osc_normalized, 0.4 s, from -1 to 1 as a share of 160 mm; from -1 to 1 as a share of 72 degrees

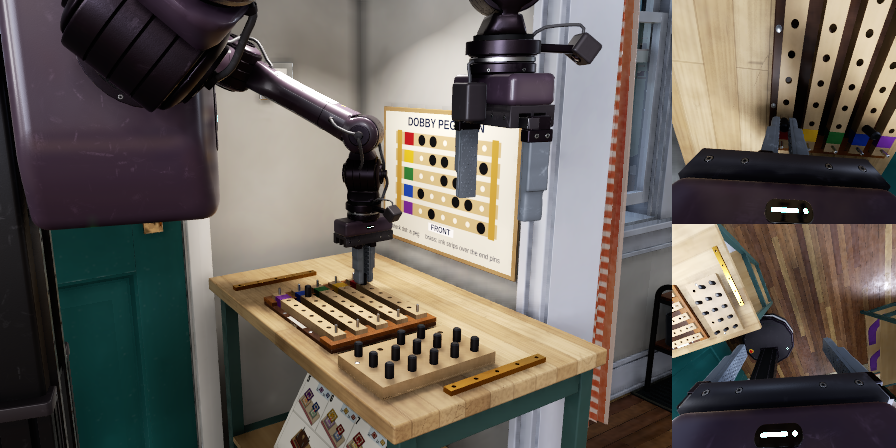R 399 -193 1131, 0 0 -100, 0 -100 0, 110. L 455 370 861, 0 0 -100, -97 -25 0, 12. Base. Camera 69 -727 1252, 28 93 -24, 96 -29 -1

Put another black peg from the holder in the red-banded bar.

[0.000, 0.000, 0.000, 0.000, 0.000, 0.000, -1.00, 0.002, 0.005, 0.002, 0.000, 0.000, 0.000, 0.59, 0.000, 0.000, 0.000]
